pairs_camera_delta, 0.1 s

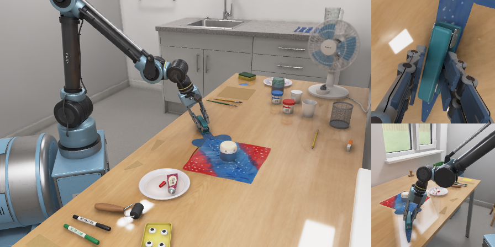R 70 -16 1426, 40 78 47, -89 46 -1, 29. Camera 651, -3 -90 -43

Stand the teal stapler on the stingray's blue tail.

position x=+1 y=+1 z=+0 rotation rx=-0.1 ry=+0.0 rz=+0.0 grip=+25
